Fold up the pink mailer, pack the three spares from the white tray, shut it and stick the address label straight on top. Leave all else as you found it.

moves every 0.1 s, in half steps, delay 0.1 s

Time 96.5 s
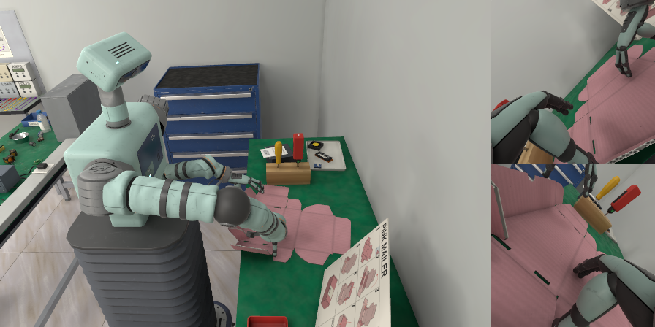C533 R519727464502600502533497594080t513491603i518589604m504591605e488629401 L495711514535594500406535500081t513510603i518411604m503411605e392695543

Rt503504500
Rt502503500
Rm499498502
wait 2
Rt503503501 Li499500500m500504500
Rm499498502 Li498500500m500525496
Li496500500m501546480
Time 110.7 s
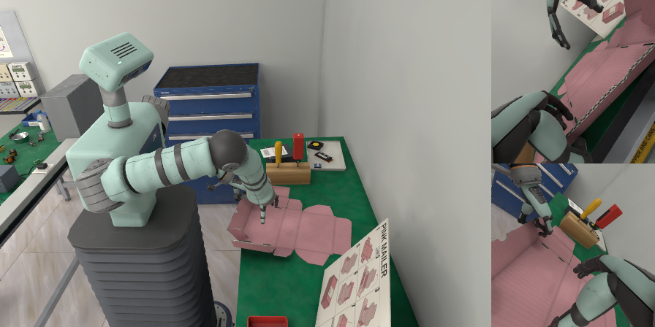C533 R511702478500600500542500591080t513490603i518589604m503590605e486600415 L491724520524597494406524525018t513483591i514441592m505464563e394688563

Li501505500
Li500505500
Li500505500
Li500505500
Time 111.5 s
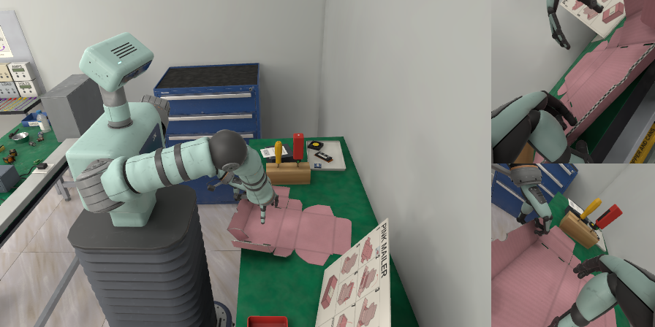C533 R511702478500600500542500591080t513490603i518589604m503590605e486600415 L491724520524597494406524525017t513487591i516452592m505464562e394688563

Lt500499500i500501500
Lt500496499i500502498m500500499
Lt500497500i500503499m500499500
Lt500495500m500499500
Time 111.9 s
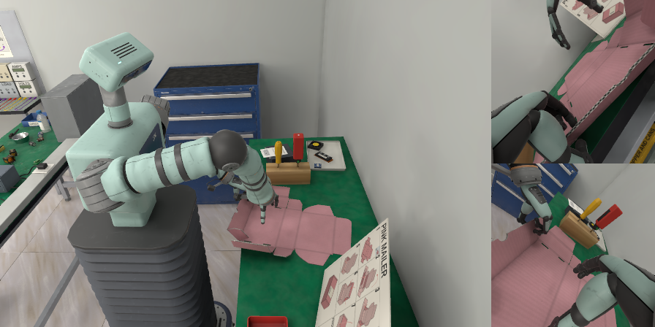C533 R511702478500600500542500591080t513490603i518589604m503590605e486600415 L491724520524597494406524525012t513484590i516456591m505464562e394688563

Lt501495500m500500501
Lt501495500
Lt501495500
Lt501495500
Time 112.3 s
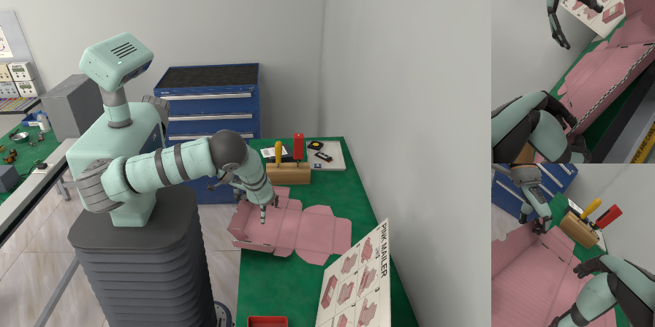C533 R511702478500600500542500591080t513490603i518589604m503590605e486600415 L491724520524597494406524525005t514478591i516458591m505463563e394688563

Lt500495500
Lt500495500
Lt500495500
Lt500498499i500501499
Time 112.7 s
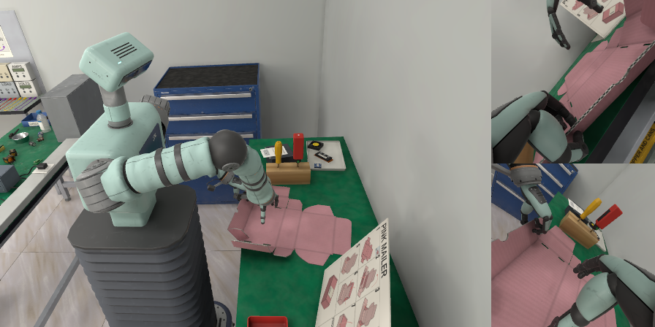C533 R511702478500600500542500591080t513490603i518589604m503590605e486600415 L491724520524597494406524525001t514474591i516458591m505464563e394688563

Lt501496498i501504498m500500498
Lt501493496i502507496m500500497
Li502508495
Lt501492496i502508495m500500497
Lm500500497
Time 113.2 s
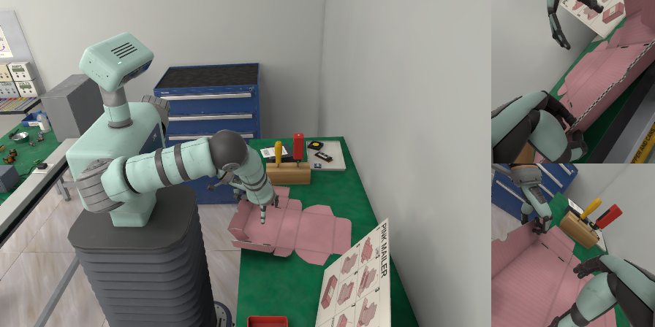C533 R511702478500600500542500591080t513490603i518589604m503590605e486600415 L492723520524597494406524525000t515473590i516458591m505463560e395688564

hold
Lm500500497
hold
hold
Lm500500498
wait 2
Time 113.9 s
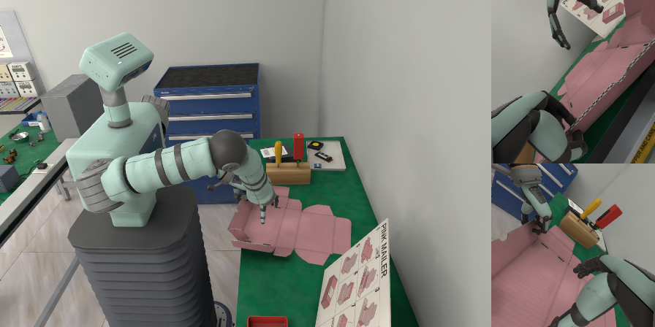C533 R511702478500600500542500591080t513490603i518589604m503590605e486600415 L491723520524597494406525525000t515473590i516458591m506463554e394688564

Lm500499498
hold
L497498496
L498498488500498500500
L500498478500494500500
L500498467500490500500
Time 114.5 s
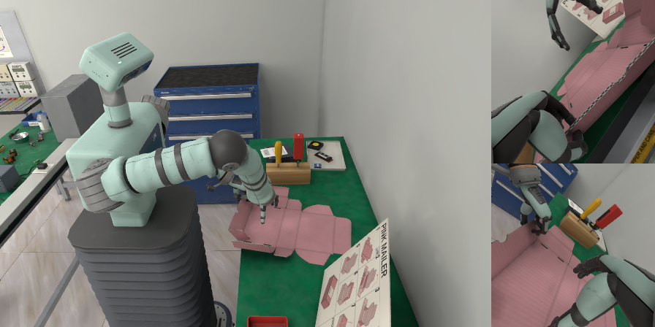C533 R511702478500600500542500591080t513490603i518589604m503590605e486600415 L492723518524597495406525523000t515473590i516459590m506462553e394690560

L501498459500488500500
L503498457500488500500
L503498457500488500500
L503498457500488500500
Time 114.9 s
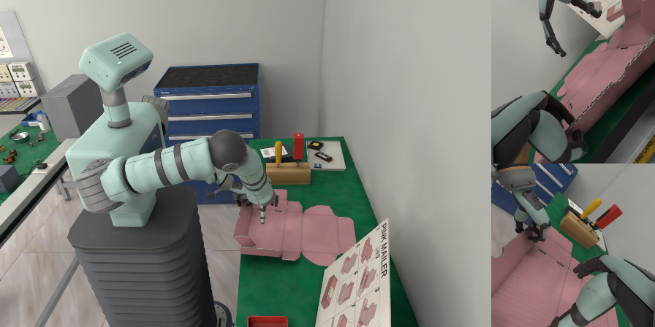C533 R511702478500600500542500591080t513490603i518589604m503590605e486600415 L492723509524597496404525514000t515472590i516459590m506462553e393695547

L503498459500486500500e506510450
L501500459500486500500e513508467
L501500461500488500500e516506475
L502500467500490500500e514506477
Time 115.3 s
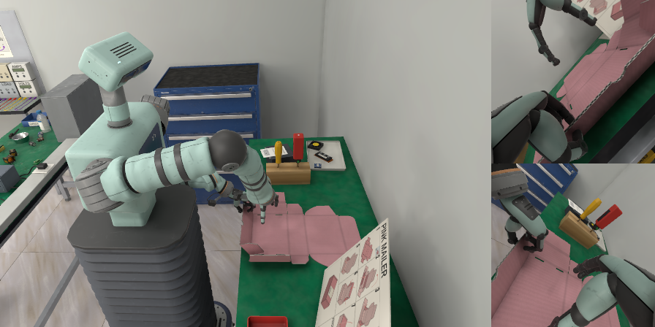C533 R511702478500600500542500591080t513490603i518589604m503590605e486600415 L492723502525597498403525506000t515472590i516459590m506462553e394696540

L502500475500494500500e511504482
Le507504491
hold
L498500498
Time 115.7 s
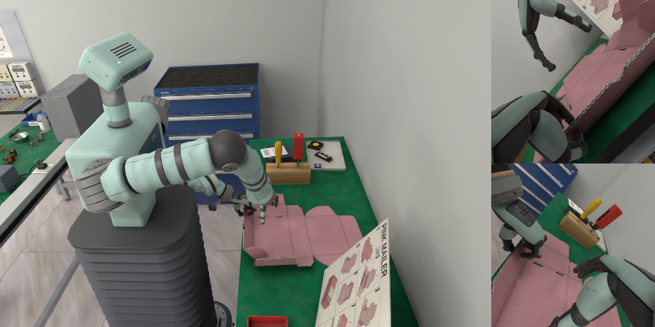C533 R511703478500600500542500591080t513490603i518589604m503590605e486600415 L493723498525597499403525502000t515472590i516459590m506462553e396697536

hold
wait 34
Ri499500500m500491501
Ri497500500m500469493
Ri496500500m501453474
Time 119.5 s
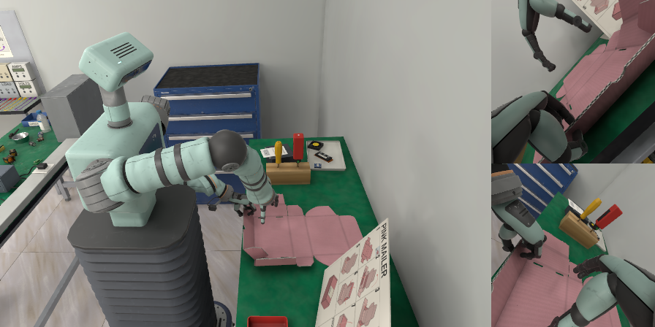C533 R511702478500600500542500591080t513490603i517589604m503588606e486600415 L493723498525597499403525502000t515472590i516459590m506462553e396697536

Rm502459462
Ri498500500m502478469
hold
Rm500498494
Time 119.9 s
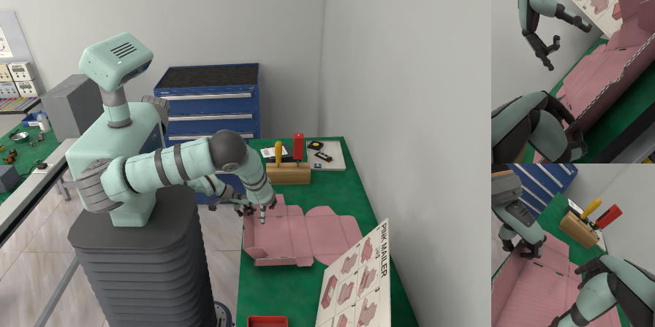C533 R511702478500600500542500591061t513490603i513589604m505538571e486600415 L493723498525597499403525502000t515472590i516459590m506462553e396697536

Rm500500495
R512496490502496500500t500508501i500496502
R545494466506488497500t500512497i500491500
R570494445508482497500t500514491i500488496m500500499
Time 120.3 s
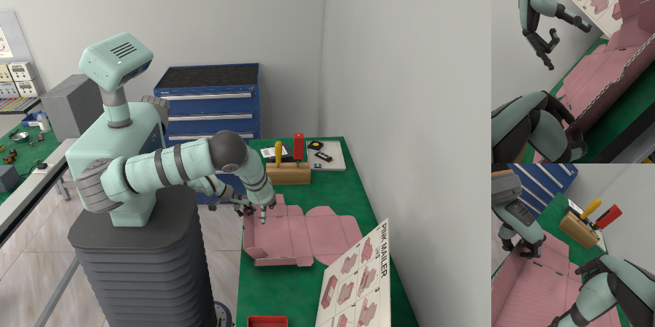C533 R512702477500600501541500591059t513491604i513589604m505537564e487601414 L493723498525597499403525502000t515472590i516459590m506462553e396697536

R580494435508478499500t500512487i500488490
R582492433510478498500t500508492i500491491
R582492435510480496500t500510500i501488497m500500498
R572502433508482497500t500500498i500500497m500500499
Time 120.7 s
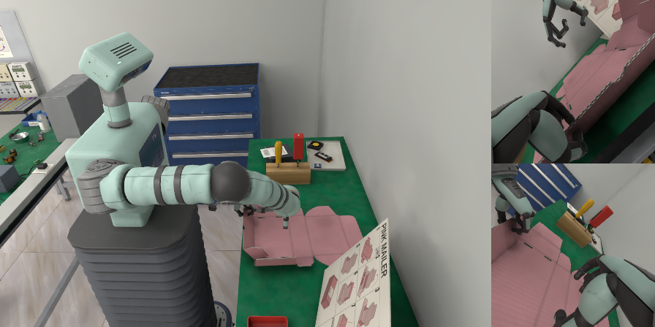C533 R529701465501600507526493596034t513508593i513572597m505537563e487612397 L493723498525597499403525502000t515473590i516459590m506462553e396697536

R550524426506486497500t500502499i500498499
R527544424506492499500t501512497i501488496m500500498
R508558428504496499500t499498499i499501497m500500501
R496564442t500503498i500498499m500500501
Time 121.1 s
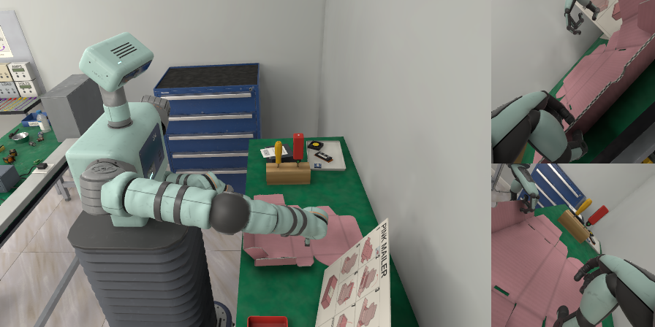C533 R541708447501599512515487598020t513516593i514562594m505537561e485630388 L493723498525597499403525502000t515473590i516459590m506462553e396697536

R494562466t499493498i499507498
R496558487t500495499i500504499
R495554497
R497546505
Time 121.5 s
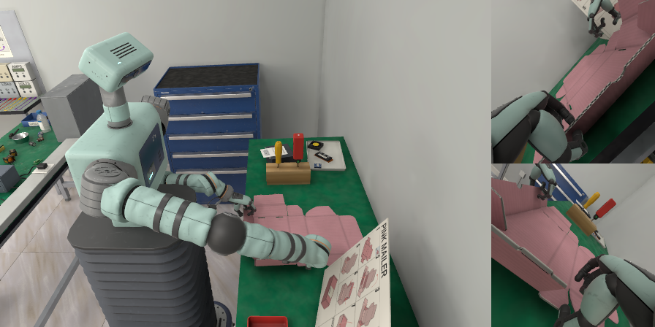C533 R540721440502599513515487598028t513512591i513568592m505537562e484639389 L493723498525597499403525502000t515473590i516459590m506462553e396697536

R498530514
R497512521
R498498523
R497486521
